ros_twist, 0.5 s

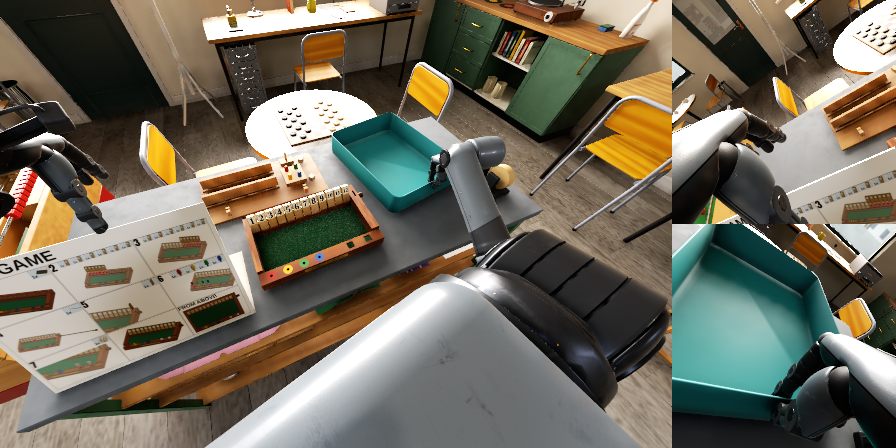R 405 -622 67, 0 1 -100, 89 -45 -1, 0, tips 16 38 123, 24 50 125, 6 44 64, -13 42 57. L 517 123 354, 0 0 -100, -100 0 0, 96, tips 17 13 122, 29 -106 123, 6 -107 125, -18 -107 121. Base. Head -34 54. Camera 111 -41 624, 49 -33 -81, -56 -83 0

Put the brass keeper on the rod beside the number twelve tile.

right_twist: {linear: {x: -0.127, y: 0.005, z: 0.000}, angular: {x: 0.00, y: 0.01, z: 0.02}}
right_gripper: {position: 0.000}
right_thumb: {thumb_x: -0.001, thumb_y: -0.022, thumb_z: 0.008}
right_index: {index_x: 0.002, index_y: 0.019, index_z: 0.011}
right_middle: {middle_x: 0.000, middle_y: 0.002, middle_z: -0.001}
right_ring: {ring_x: 0.000, ring_y: 0.004, ring_z: -0.002}
left_twist: {linear: {x: 0.000, y: 0.000, z: 0.000}, angular: {x: 0.00, y: 0.00, z: 0.00}}
left_gripper: {position: 0.096}
left_thumb: {thumb_x: 0.000, thumb_y: 0.000, thumb_z: 0.000}
left_index: {index_x: 0.000, index_y: 0.000, index_z: 0.000}
left_middle: {middle_x: 0.000, middle_y: 0.000, middle_z: 0.000}
left_ring: {ring_x: 0.000, ring_y: 0.000, ring_z: 0.000}
cmd_vel: {linear: {x: 0.000, y: 0.000}, angular: {z: 0.000}}
head: {pan: 0.00, tilt: 0.00}
